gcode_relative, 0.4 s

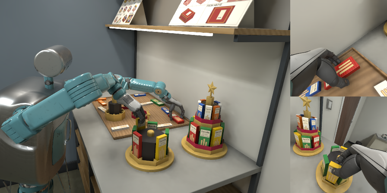R 556 -61 160, 37 23 -90, 58 -82 3, 11, tips 16 31 124, 21 56 126, 5 57 125. L 794 267 22, 7 -18 -98, -93 -37 0, 60, tips 15 -9 125, 21 -84 125, 4 -84 125. Base. Camera 527 -943 568, 5 95 -32, 100 -4 3

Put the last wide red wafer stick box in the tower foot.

T1 G91 G1 X1.0 Y-0.6 Z-10.5 A0.0 B0.0 C0.5 S0.0
T1 M100 (thumb) -1.1 0.9 0.1
T1 M100 (middle) -1.1 -0.2 0.2
T2 G91 G1 X0.0 Y0.0 Z0.0 A0.0 B0.0 C0.0 S46.1
T2 M100 (thumb) 0.1 -3.3 0.0
T2 M100 (index) 0.0 4.6 0.0
T2 M100 (middle) 0.0 2.7 -0.3
